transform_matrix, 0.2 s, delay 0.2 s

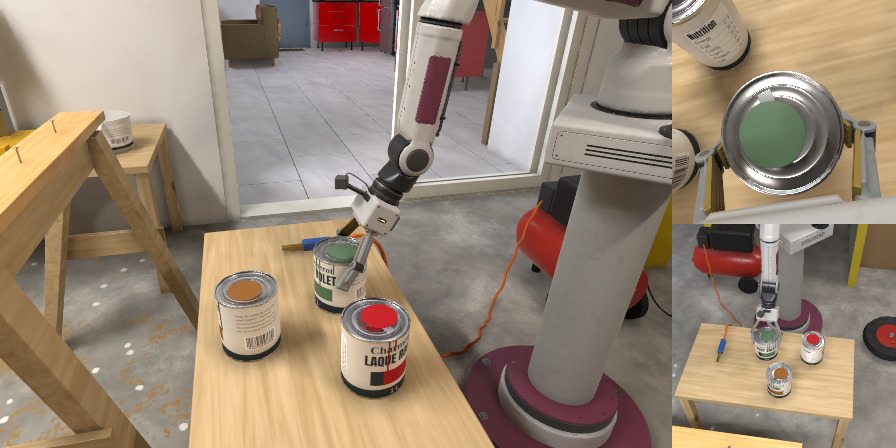R 463 425 580, 36 35 -86, 69 -72 0, 109. Camera 51 1087 1092, 47 -75 -46, -85 -53 0
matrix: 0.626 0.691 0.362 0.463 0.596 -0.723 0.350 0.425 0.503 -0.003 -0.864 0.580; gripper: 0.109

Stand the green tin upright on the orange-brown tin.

matrix: 0.623 0.691 0.367 0.464 0.598 -0.723 0.346 0.425 0.504 0.004 -0.864 0.596; gripper: 0.099
